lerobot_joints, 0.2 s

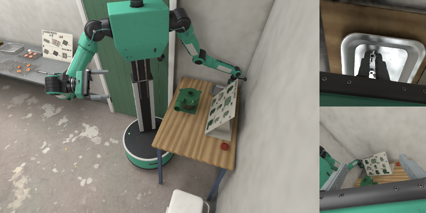R joints 18 37 7 118 -62 79 -19, 480 -225 647, 9 99 -11, 91 -13 -40, 110. L joints -16 29 64 46 30 -68 -23, 57 788 25, 0 0 -100, 80 -60 0, 12. Torso joints 919. Base. Camera 1154 -139 1151, -68 16 -72, 24 97 -2
{"right_j1.pos": 18.5, "right_j2.pos": 37.3, "right_j3.pos": 6.8, "right_j4.pos": 117.9, "right_j5.pos": -62.2, "right_j6.pos": 79.5, "right_j7.pos": -19.5, "right_grip.pos": 100, "left_j1.pos": -16.2, "left_j2.pos": 28.7, "left_j3.pos": 63.6, "left_j4.pos": 46.2, "left_j5.pos": 29.6, "left_j6.pos": -68.0, "left_j7.pos": -22.9, "left_grip.pos": 11, "t1.pos": 919.1, "forward.pos": 0.0, "left.pos": 0.0, "turn_left.pos": 0.0}

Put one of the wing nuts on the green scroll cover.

{"right_j1.pos": 18.5, "right_j2.pos": 37.3, "right_j3.pos": 6.8, "right_j4.pos": 117.9, "right_j5.pos": -62.2, "right_j6.pos": 79.5, "right_j7.pos": -19.5, "right_grip.pos": 100, "left_j1.pos": -16.2, "left_j2.pos": 28.9, "left_j3.pos": 63.9, "left_j4.pos": 45.9, "left_j5.pos": 30.1, "left_j6.pos": -68.0, "left_j7.pos": -23.4, "left_grip.pos": 0, "t1.pos": 919.1, "forward.pos": 0.0, "left.pos": -0.1, "turn_left.pos": 0.0}
